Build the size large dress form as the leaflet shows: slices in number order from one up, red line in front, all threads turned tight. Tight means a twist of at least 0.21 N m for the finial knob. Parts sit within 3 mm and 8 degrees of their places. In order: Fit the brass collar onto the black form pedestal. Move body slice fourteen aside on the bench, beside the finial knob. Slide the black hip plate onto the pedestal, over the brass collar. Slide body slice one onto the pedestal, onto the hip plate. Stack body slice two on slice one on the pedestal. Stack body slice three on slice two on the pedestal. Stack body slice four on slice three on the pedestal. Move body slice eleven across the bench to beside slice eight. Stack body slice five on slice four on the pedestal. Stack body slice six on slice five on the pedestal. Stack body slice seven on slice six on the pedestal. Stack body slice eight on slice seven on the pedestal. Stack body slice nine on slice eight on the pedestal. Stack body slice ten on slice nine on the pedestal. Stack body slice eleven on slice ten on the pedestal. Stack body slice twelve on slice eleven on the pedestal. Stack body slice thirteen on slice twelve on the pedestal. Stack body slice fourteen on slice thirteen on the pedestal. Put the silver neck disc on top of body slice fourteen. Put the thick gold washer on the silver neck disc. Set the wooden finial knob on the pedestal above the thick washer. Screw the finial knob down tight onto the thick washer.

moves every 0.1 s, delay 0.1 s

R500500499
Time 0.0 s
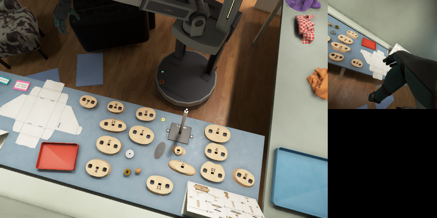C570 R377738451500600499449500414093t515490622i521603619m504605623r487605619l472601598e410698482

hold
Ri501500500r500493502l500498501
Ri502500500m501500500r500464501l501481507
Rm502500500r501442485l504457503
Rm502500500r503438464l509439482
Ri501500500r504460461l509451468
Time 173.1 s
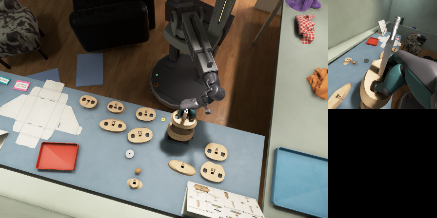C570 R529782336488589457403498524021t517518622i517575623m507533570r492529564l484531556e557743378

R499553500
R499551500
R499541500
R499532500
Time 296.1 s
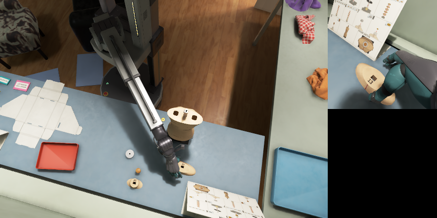C570 R528848279539592501502500400093t515490622i521603619m504603623r487604620l472598600e491798328

R503512501500502500500t500505500i500496501r500496500l500498501
R504515501500502500500t500504500i500497501r500496500
R504514500500502500500i501500500
R503512500
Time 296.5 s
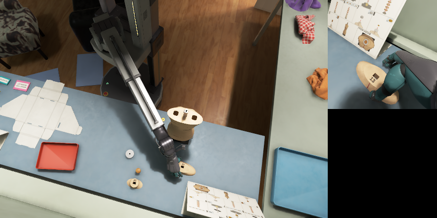C570 R530853280539592500500500400088t515496622i521599620m504598623r487600620l472597601e493802328

R502510500t500504500i500497501m500496500r500496500l500497501
R502508499t500508500i500494502m500493500r500493500l500495502
R502505499t500511500i500493502m500490500r500490500l500494503
Rt500504500i500492502m500495500r500496500l500496502
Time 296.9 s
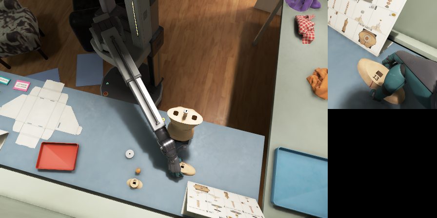C570 R531858279539592500499500400081t515500622i521596621m504595623r487595620l472594602e495806328

Rt500498500i500495501m500495500r500495500l500496502
R499502500i500495501r500495500l500499501
Rt500506500r500492500l500496501
Rt501523499i499490501m500495500
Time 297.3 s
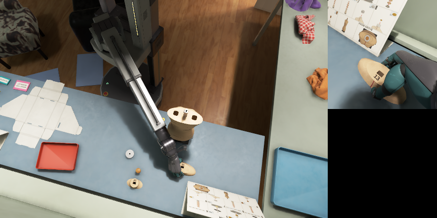C570 R532858279539592499499499400071t515503622i521589623m504587623r488592619l472589604e496807328

R499501501501499499500t502537494i499482501m500491499l500497501
R499501500501497499500t502538492i499479500m500489498r499494500
R499501500501493500500i499477500m500486498r499495500l500498501
R499502499501489500500t502532493i499478500m500487498r500494500l500497501
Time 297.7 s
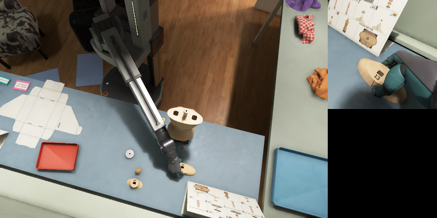C570 R532858279539592500501499400064t515508622i521588623m504587623r488587619l472586605e495807328

R499502499501486500500t501528495i500482501r500496500
R500502499501486500500t501522496i500485500m501491499
R500502500501489499500t500512499i500493501m500496500r500501500l500501500
R499502500501492499500t500501500i500501500m500501500
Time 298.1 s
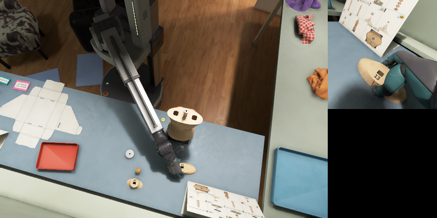C570 R532858279538592506518499402064t516508622i521588623m504586623r488583619l472583606e491807324

R499502500501495500500r500502500
R500502500501497500500t499500500i500501500m500501500r500503500l500502500
Rt499500500m500501500
Rt499499500i500501500m500501500r500504500l500502499
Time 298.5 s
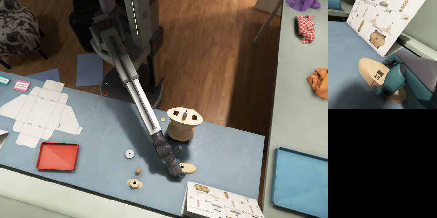C570 R532858279537592510526500403068t517507623i521590623m504588623r488583619l472584606e490807322

R499502500501501499500t499495500i500505499m500506500r499508500l500505498
R499502500501503499500t499493499i500507498m500506500r499512500l500508497
R499501500501506500500i500505499r499513500l500508497
R499501500501510500500t499498500i500501500r499511500
